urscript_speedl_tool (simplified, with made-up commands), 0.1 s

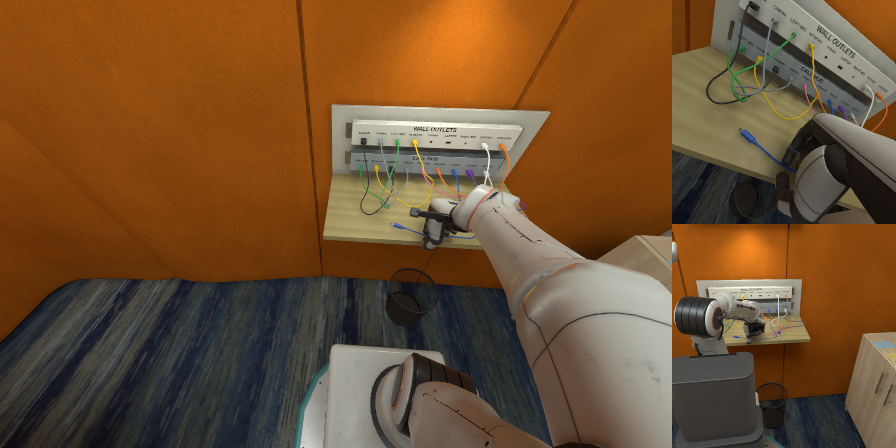R 277 541 429, -5 100 3, 28 -2 96, 4, tips 24 49 155, 25 85 157, 9 63 101, -14 58 92, -31 56 81. Base. Camera 1418, 0 74 67, 100 0 0

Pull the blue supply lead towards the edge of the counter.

speedl(in_tool([0.000, 0.000, 0.000, 0.00, 0.00, 0.00]), a=5)
rq_move(246)
set_thumb([0.000, 0.000, 0.000])
set_index([0.000, 0.000, 0.000])
set_middle([-0.005, 0.000, 0.015])
set_ring([0.000, -0.010, 0.007])
set_little([0.000, -0.001, 0.014])
set_base([0.000, 0.000, 0.00])
